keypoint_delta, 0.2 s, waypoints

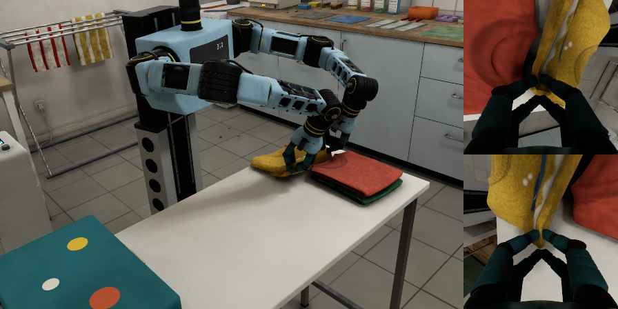R 141 625 1094, -36 91 22, 76 42 -49, 0, tips 18 -8 131, 19 8 132, -19 6 132, -19 -3 132. L 263 625 1211, -35 91 23, -77 -42 49, 0, tips 20 5 132, 19 -11 132, -19 -6 130, -19 3 131. Base. Camera 688, -3 47 88, 100 6 0

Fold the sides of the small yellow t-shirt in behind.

R485501487499499499499499500t501533477i500454457m500456459r500545456 L484501487499499500499499500t499465473i500547460m500540462r500459461 B500500500
